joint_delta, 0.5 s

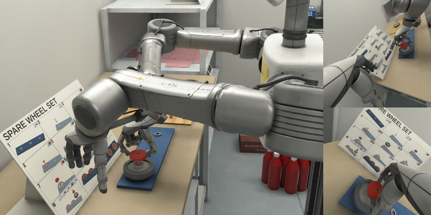R joints 96 20 -81 103 -120 89 -75, 496 120 85, -3 -1 -100, 100 -1 -3, 33, tips 14 16 126, 16 84 126, 7 47 72, -11 45 64. L joints 54 112 -48 120 124 -51 -23, 501 444 231, 0 0 -100, -71 70 0, 104, tips 9 10 133, 25 -112 135, 6 -113 135, -11 -113 131. Torso joints 653. Base. Camera 190 1121 708, 20 -89 -41, -98 -20 -4

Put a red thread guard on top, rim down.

R501492500493497498502485t500504499i500497500m500500500r500500500 L500500500500501500499500 B500500500
